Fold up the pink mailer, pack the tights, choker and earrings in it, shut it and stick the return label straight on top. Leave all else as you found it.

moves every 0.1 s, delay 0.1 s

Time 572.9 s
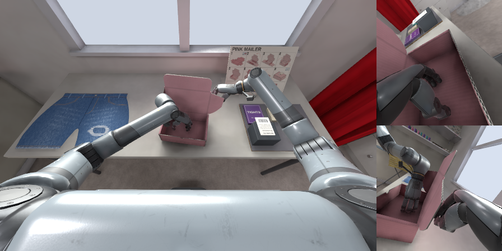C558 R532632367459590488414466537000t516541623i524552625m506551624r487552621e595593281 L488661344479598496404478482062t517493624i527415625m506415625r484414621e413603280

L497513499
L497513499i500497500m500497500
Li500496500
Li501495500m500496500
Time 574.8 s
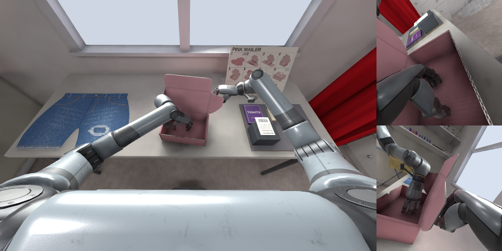C558 R533631366455589490415461536000t516541623i524552625m506551624r487552621e597595279 L488661345482598497403482483062t517493624i527416625m506414624r484414621e413603281

R501503478507500515500 Li501486499
R493502477508501515500 L497515499
R487503480509503513500 Li501485498
R483503483510506509500
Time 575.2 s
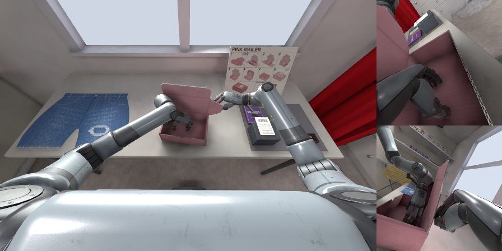C558 R533631356437578501426440531000t516541623i524551624m506551624r487552621e598602265 L488661345482598497403482483061t517493624i527416625m506414625r484414621e413603280

R480502486512507507500 L497514499i502484498
R478502489513508505500
R475503491513508503500 L498514499i502484499
R470505492514506501500
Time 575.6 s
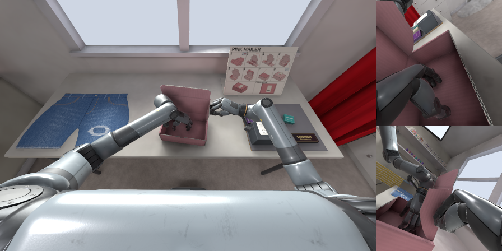C558 R526631351430568522437427526000t516540623i524550624m506548623r487552621e594610251 L488661345481598497403481483062t517493624i527415625m506414624r484414621e413603280

R463506496513503499500t500504498e485510489 L497514498i502484499
R461506502510500497500t500504498 Lm500492501
R471505510506500497500i500499500m500502501
R481504514503500499500 Lm500495501
